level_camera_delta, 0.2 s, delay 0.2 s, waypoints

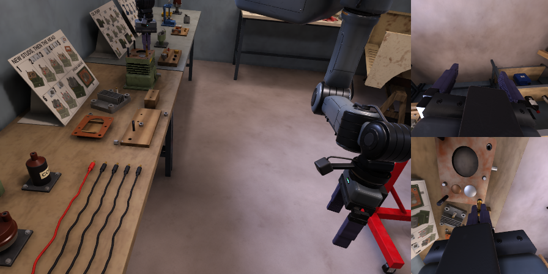R -250 456 1399, 0 100 0, 96 0 29, 8. L 324 480 408, -11 99 -6, -26 -9 -96, 94. Base. Camera 673, 5 57 82, 100 -8 0

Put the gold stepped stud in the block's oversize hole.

R500503499500500500492 L500500500 B500500500
